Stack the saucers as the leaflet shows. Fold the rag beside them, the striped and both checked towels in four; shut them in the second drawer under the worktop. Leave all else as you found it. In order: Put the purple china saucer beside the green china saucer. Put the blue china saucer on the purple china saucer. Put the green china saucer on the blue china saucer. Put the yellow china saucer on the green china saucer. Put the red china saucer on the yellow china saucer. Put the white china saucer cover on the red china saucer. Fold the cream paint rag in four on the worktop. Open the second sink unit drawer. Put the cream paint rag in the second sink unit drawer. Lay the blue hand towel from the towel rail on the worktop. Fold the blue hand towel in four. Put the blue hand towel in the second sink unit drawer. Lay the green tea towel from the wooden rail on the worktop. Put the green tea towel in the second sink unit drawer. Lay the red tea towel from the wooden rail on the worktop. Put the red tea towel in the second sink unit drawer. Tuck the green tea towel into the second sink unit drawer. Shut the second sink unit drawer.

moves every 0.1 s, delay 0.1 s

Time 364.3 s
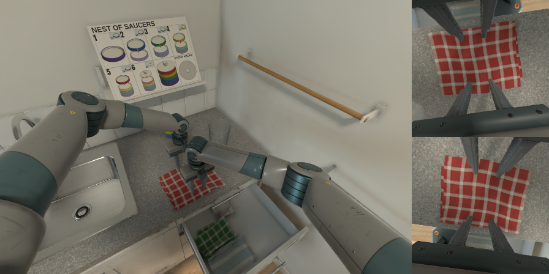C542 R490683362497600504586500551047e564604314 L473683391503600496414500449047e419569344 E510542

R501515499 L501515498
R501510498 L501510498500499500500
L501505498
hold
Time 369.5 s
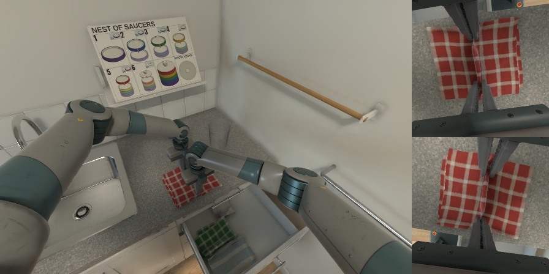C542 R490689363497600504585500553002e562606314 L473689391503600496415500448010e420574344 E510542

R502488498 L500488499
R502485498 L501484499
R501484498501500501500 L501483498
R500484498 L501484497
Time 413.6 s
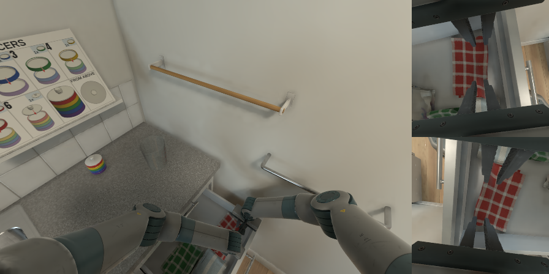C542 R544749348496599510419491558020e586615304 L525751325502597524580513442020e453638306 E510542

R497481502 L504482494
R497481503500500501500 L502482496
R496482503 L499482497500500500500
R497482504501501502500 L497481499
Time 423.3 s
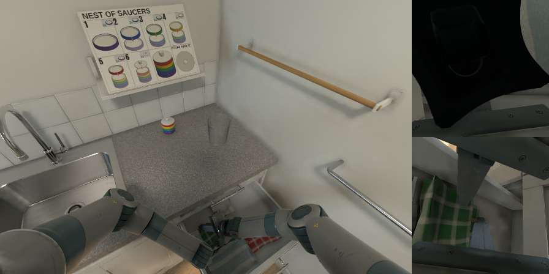C542 R492747346438572530461438568000e571627297 L491747328494590543545541420000e431632313 E510542

L500501500
R500499499
R501498498
R501499497
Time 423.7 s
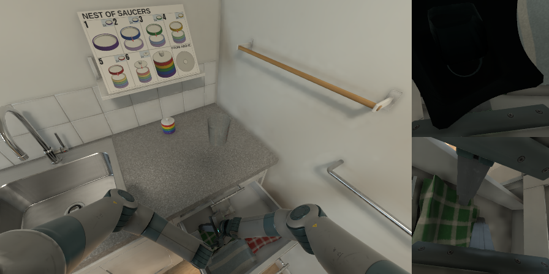C542 R492747347438572530461438568000e571627298 L491748328494590543545541420000e431633313 E510542

R502499496
R502499495 L500500499
R503500494
R503500494 L500501499
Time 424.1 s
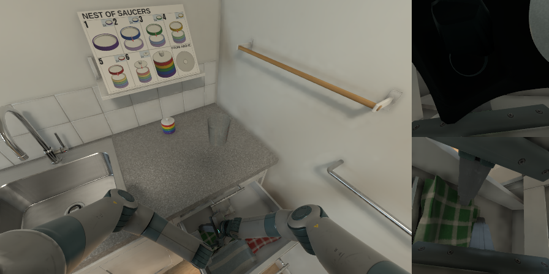C542 R492747346438572530461438568000e572628297 L491748328494590543545541420000e431633313 E510542

R502499494
R502499494499500500500
R501500494
R502500494
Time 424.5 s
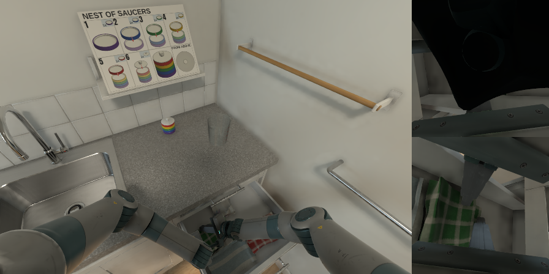C542 R493747345438572530461438569000e574628296 L491748328494590543545541420000e431633313 E510542

R502499494
R502499494
R503500494 L500501499
R502500494
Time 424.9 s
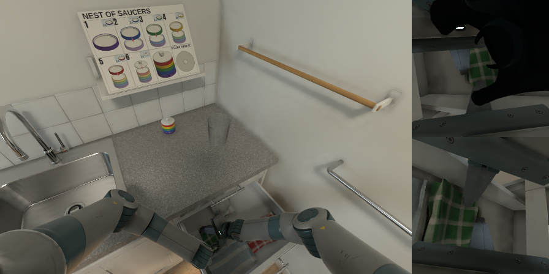C542 R494747344438572530461439569000e575629295 L491748328494590543545541420000e432633313 E510542

R502499495 L500500499
hold
hold
hold
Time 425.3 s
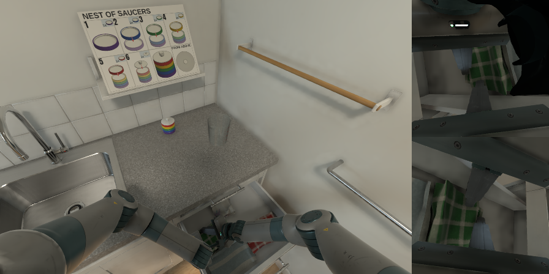C542 R494747343438572530461439569000e577629295 L491748328494590543545541420000e432633313 E510542

L500496500
L501492500500499500500
L501488500
L502486499
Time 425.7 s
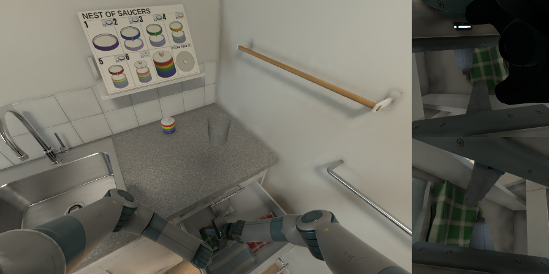C542 R494747343438572530461439569000e577629295 L491746328494590543545541421000e431632313 E510542

L501486499
L502487499
L501491500499500501500
L501494500
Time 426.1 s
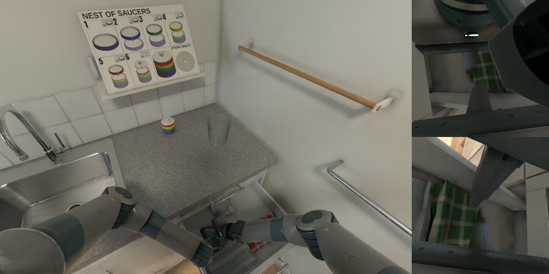C542 R494747343438572530461439569000e577629295 L492742328494590543545541421000e430631315 E510542

hold
L500499499500500500500
hold
hold
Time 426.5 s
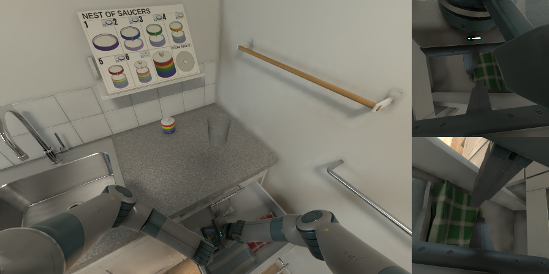C542 R494747343438572530461439569000e577629295 L492742328493590542545541420000e430630315 E510542

R500496498 L501493500500497500500
R501491498 L502486500500494499500
R502485498 L503478501500490499500e500494507
R503481499 L503474501500487498500e499493507
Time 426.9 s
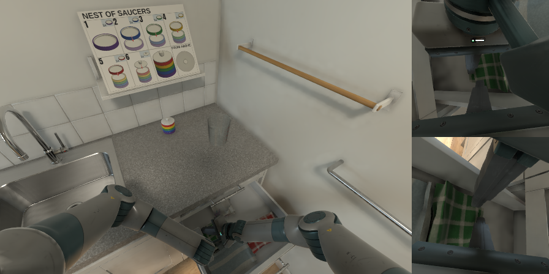C542 R495746342438573530461439569000e580629293 L492738328492591542550540423000e430630316 E510542

R505480499501500499500 L503474501500485498500
R508481500501501499500 L503478500500483497510
R513484499 L503484501502481495509
R517487500501502498500 L503489501503480494511
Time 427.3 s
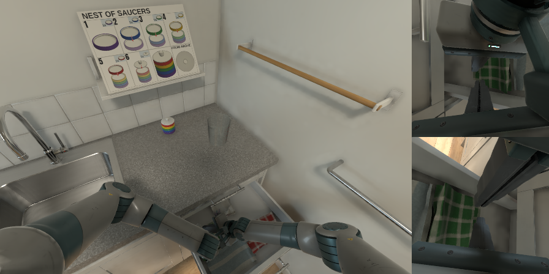C542 R497740343439573530461439569000e589633286 L493731329487591540564538434008e429629317 E510542

R520491500500502498500 L503493501504479493500
R520493500500503498500 L504495502504478493506e503509491
R522493500500503498500 L504496501504478493500e505509491
R522494499500502498500 L504497501504478493505e505509491
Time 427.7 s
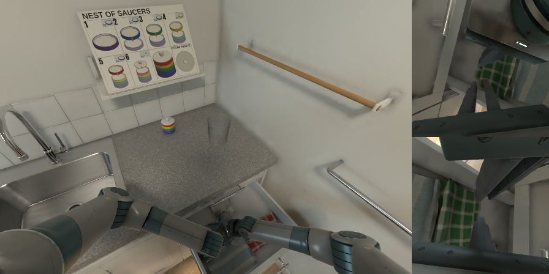C542 R504738343442575532461440570000e596634282 L494729329485590540581535453019e429632313 E510542

R522494499501502498500 L503497502504478493500e504510490
R522494499501502498500 L503498503505478493504
R521494499500502498500 L501500504505478493500
R522494500500503497500 L500501506506479492504
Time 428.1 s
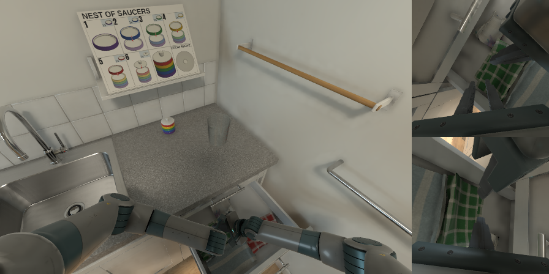C542 R511736343445576534461441571000e602633278 L495729330481590540593529477028e430635310 E510542

R522494500 L498503508506479492500
R522495499500503497500 L497504510507479492504e500507491
R522494500 L496505510507479492500
R522494499500502498500 L496505511507479492504
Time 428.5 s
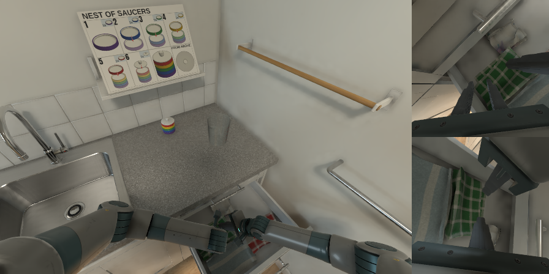C542 R519734343448578535462442572000e607632275 L494730334479589542598521503036e430638306 E510542

R522494499500503497500 L496505511507479492500
R521494497501503497500 L496506510507479492504
R521494495501504496500 L496505511507479492500
R521493494501504496500 L495506510506479492504
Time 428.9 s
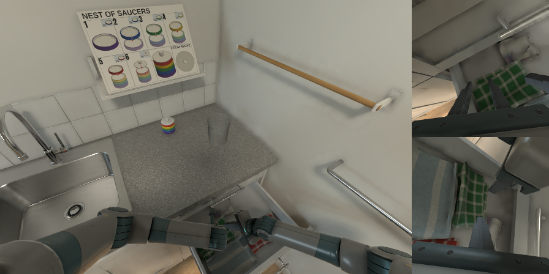C542 R526733343452579537462443573000e612632271 L493732337477587543595511528044e431641302 E510542

R521492494501505495500 L495507511506480492500e503506492
R521492493502505495500 L495510510506482492500e504505493
R519493494502505496500 L495513509505487494500
R517493494502504496500 L495515508
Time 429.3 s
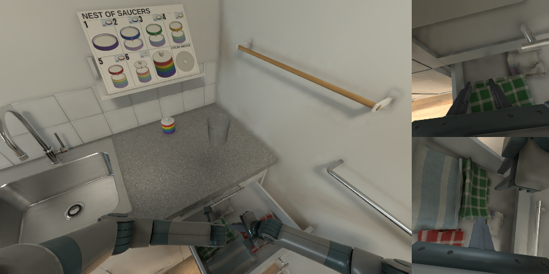C542 R533730341458581541463444574000e616633264 L492736341475587543588501548048e432643299 E510542

R514494496501504497500 L496514507
R511496496501503497500 L497512505
R506497498 L498508503
hold
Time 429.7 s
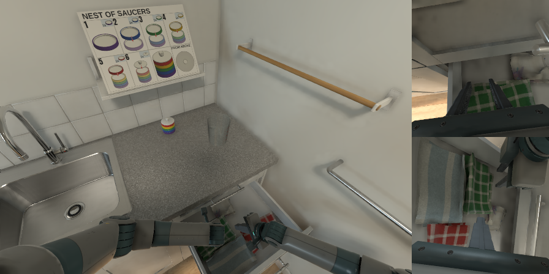C542 R537729340462582543464444575000e618633261 L491740343475587544587500550048e433644298 E510542

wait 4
R499499499
R498499500
hold
hold
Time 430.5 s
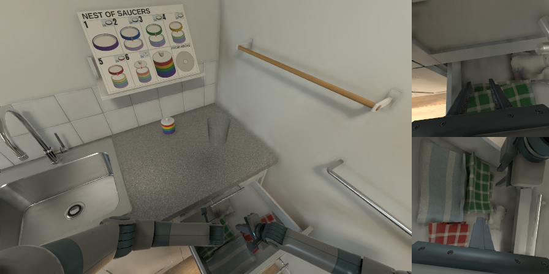C542 R537729340462582543464444575000e618634260 L491740343475587544587500550048e433644298 E510542

hold
hold
L499500497500501500500
L499501494501502499500
L499502490501502497500
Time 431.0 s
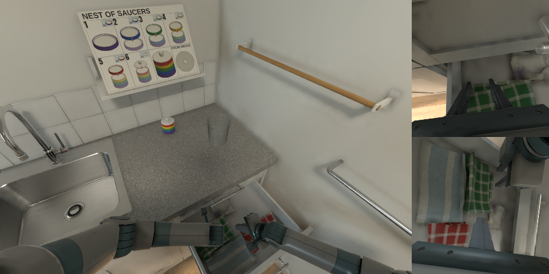C542 R537729340462582543464444575000e618634260 L491741343476586544587500549048e432644298 E510542

L500503488502503496500
L500503488502503496500
L500504489502503496500
L499506490502502497500
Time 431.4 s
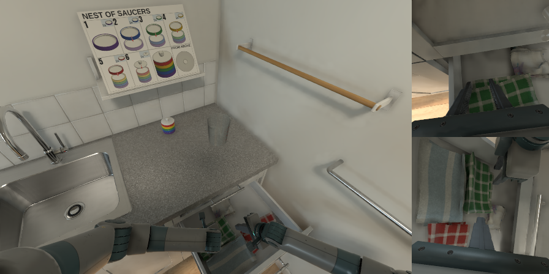C542 R537729340462582543464444575000e618634261 L491742339481587546589495546048e429645296 E510542

L499508492
L500509494
L500509497
L500508498
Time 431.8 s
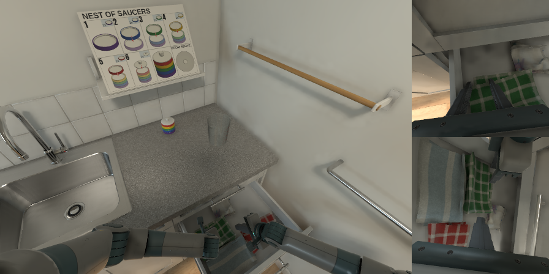C542 R537729340462582543464444575000e618634261 L491745337483586548589493545048e429646293 E510542

L500506498e504500501
hold
hold
hold
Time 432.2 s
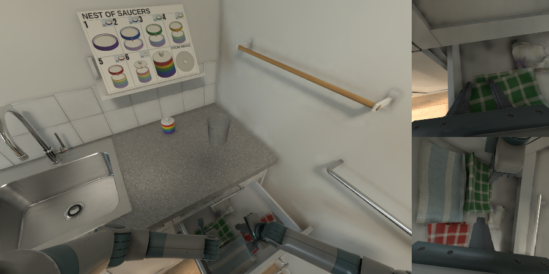C542 R537729340462582543464444575000e618634261 L491747337483586548589493545048e429646293 E510542

hold
L499500500
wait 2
L500501499
hold
L500501499
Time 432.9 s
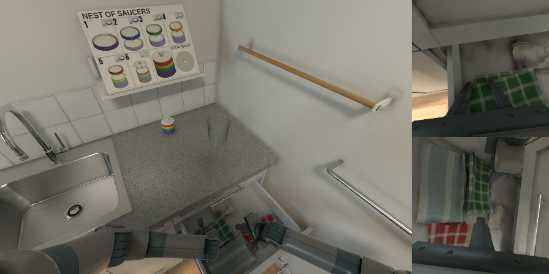C542 R537729340462582543464444575000e618634261 L491747337483586548589493545048e430647293 E510542

hold
L500501499
L499501500
L498501501
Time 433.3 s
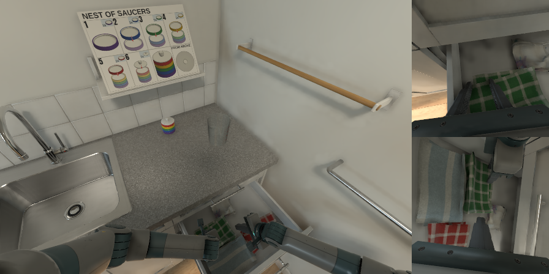C542 R537729340462582543464444575000e618634261 L491748337483586548589493545048e430647293 E510542

L498501503
L497500504
L497500504
L496500504
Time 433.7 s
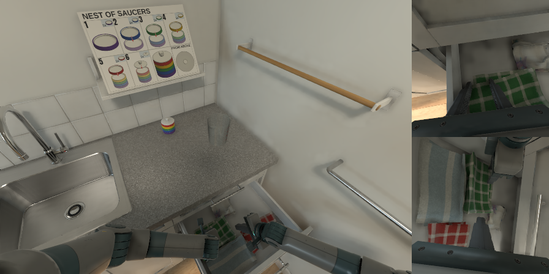C542 R537729340462582543464444575000e618634261 L490748338483586547589493545048e430646294 E510542

L496501504
L496500504
L496500504
L496500505
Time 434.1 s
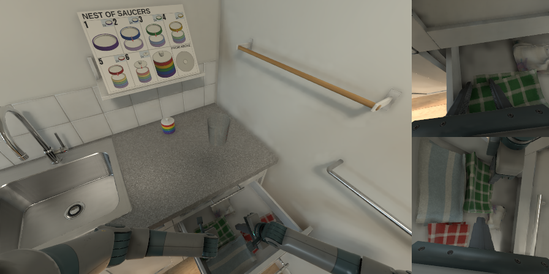C542 R537729340462582543464444575000e618634261 L490748339483586547589493545048e429646294 E510542

L496500505
L496500505
L496500504
L496500504
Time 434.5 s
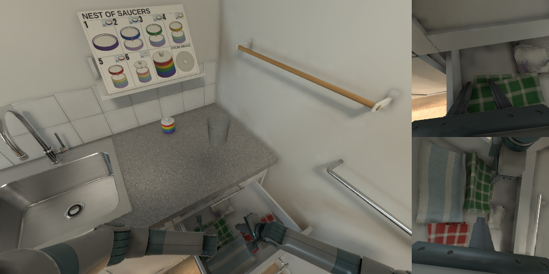C542 R537729340462582543464444575000e618634261 L489748341483586547589493545048e429646295 E510542

L496500504
L497500504
L497500503
hold
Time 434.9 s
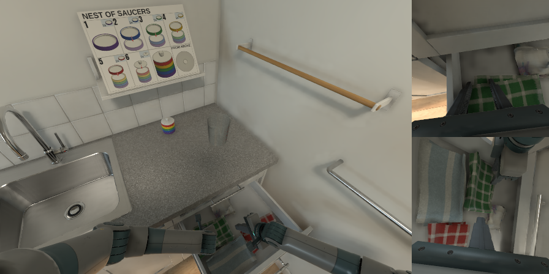C542 R537729340462582543464444575000e618634261 L488748342483586547589493545048e429646295 E510542

hold
hold
L499498500
L499496500500500500497
L500495501
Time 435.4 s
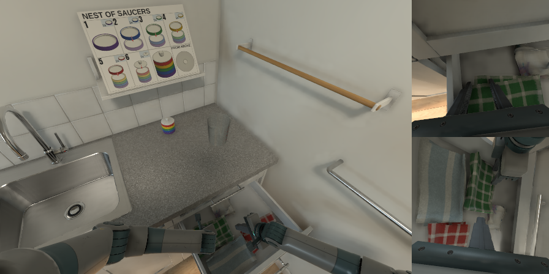C542 R537729340462582543464444575000e618634261 L488747342482586547589493545045e428645295 E510542

L501494502500499501500
L502495504499498503500
L503497505498497504500
L503500506497497504500
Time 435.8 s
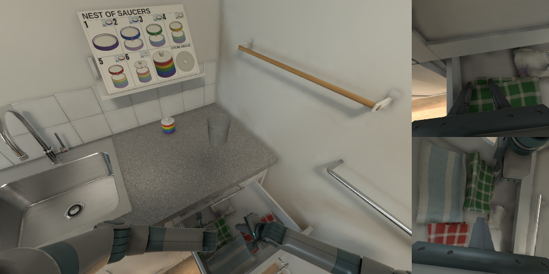C542 R537729340462582543464444575000e618634261 L489746343480586546588496547045e431645296 E510542

L503502504498497504500
L502503503
L501503501
L500502500
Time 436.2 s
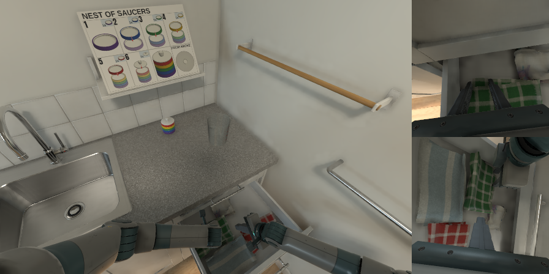C542 R537729340462582543464444575000e618634260 L489747345475586544587500549045e435645296 E510542

hold
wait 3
L499500500
L499501500
L499502500
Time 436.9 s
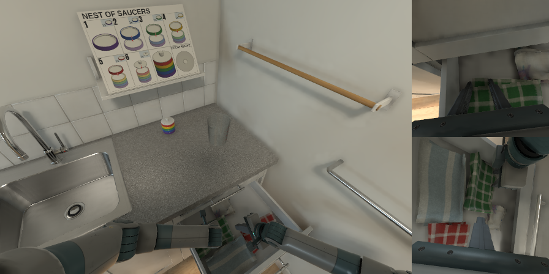C542 R537729340462582543464444575000e618634261 L489748345475586544587500549045e436645296 E510542

L500502499
L500502499500500500497
hold
L499501499499500500490
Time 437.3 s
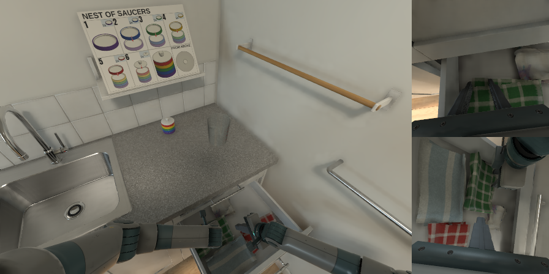C542 R537729340462582543464444575000e618634261 L489748345475586544587500549042e436645296 E510542

hold
L501501500500500499500
L502501501500500499494
L504501502
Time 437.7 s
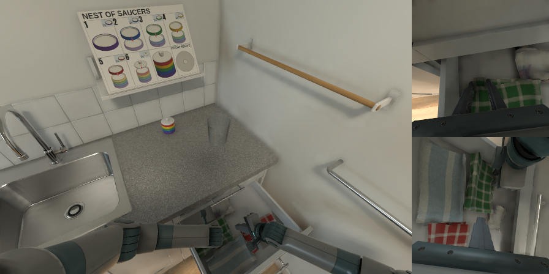C542 R537729340462582543464444575000e618634261 L490748345475586544587500549028e437645296 E510542

L504502502500500499492
L504501503
L505501502500500500492
L505502502
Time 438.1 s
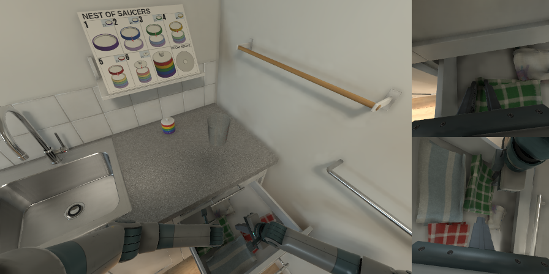C542 R537729340462582543464444575000e618634261 L491748346475587544587500549014e438645297 E510542

L505502502500500499494
L505501502500500499500
L504502502
L504502502
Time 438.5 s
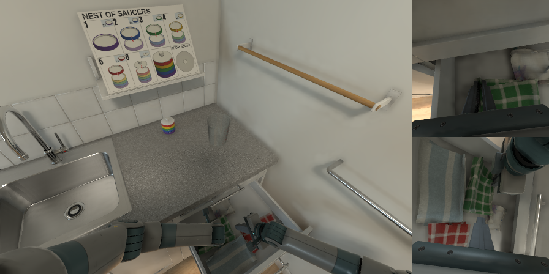C542 R537729340462582543464444575000e618634261 L493748347475586544587500549009e440645297 E510542

L503502502
L502501501
hold
hold
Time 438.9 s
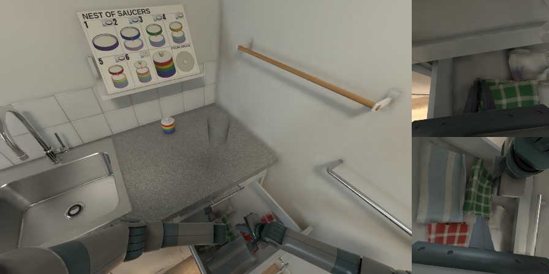C542 R537729340462582543464444575000e618634261 L494748348475586544587500549008e441645297 E510542

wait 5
L500499499
L500497498
L500493498
L500490497500500500495
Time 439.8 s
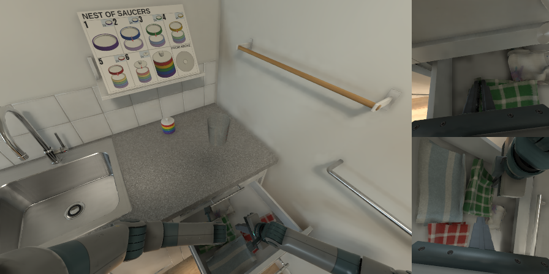C542 R537729340462582543464444575000e618634261 L494747347475587544587500549007e440645297 E510542

L501488497
L501488496
L501488496
L502489496
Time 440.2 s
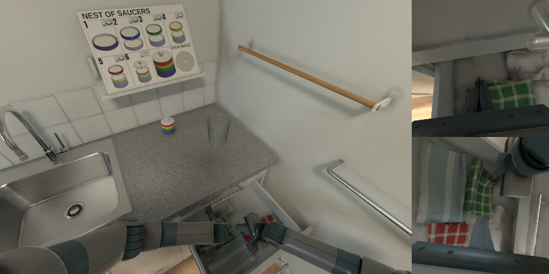C542 R537729340462582543464444575000e618634261 L494744346475587544587500549003e439645297 E510542

L502489496
L502490497
L501492497
L501494498
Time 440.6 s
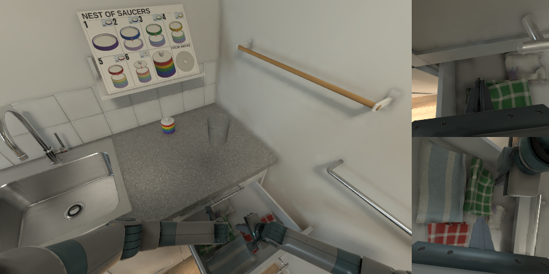C542 R537729340462582543464444575000e618634260 L495740345475587544587500549003e437645298 E510542

L500496498
hold
hold
hold
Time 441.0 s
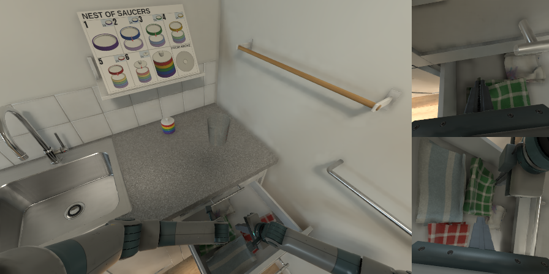C542 R537729340462582543464444575000e618634261 L496739345475587544587500549003e437644298 E510542

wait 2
L501500498
L502501496
L503503494
L503505494500499500500
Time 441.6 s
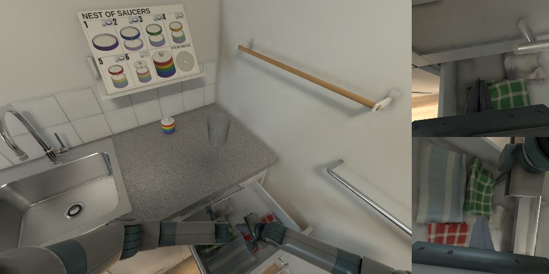C542 R537729340462582543464444575000e618634260 L496740344475587544587500549003e438645297 E510542

L502506495
L500507498
L498508500e504499501
L497509501
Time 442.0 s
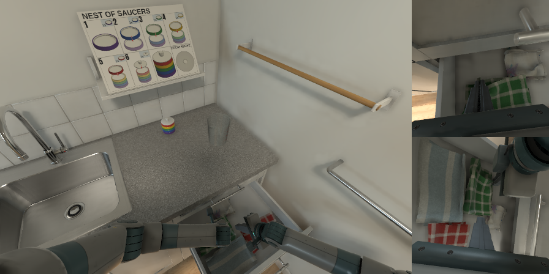C542 R537729340462582543464444575000e618634261 L497742343475587543587500550003e440646296 E510542

L497509502
L497508502
L498506501
L498504500
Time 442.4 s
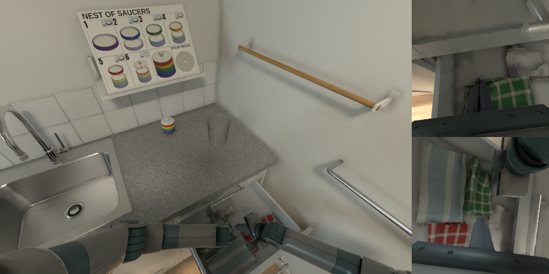C542 R537729340462582543464444575000e618634260 L496745344475587543587500550003e441646296 E510542

L499502500
L499501500
hold
hold
